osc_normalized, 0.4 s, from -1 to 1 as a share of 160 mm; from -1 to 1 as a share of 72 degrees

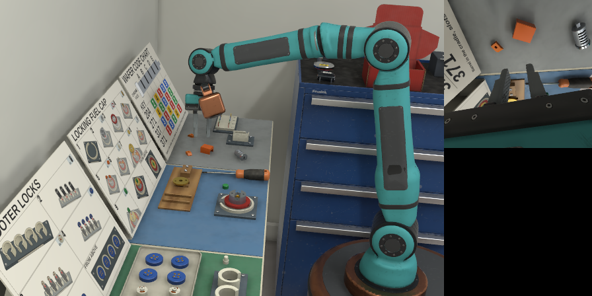R 645 -247 884, 4 26 -96, -100 9 -2, 28. Camera 905 1481 1627, -17 -90 -41, -99 16 5

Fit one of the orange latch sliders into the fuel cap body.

[0.065, -0.545, -0.069, -0.107, -0.025, 0.337, 0.48]
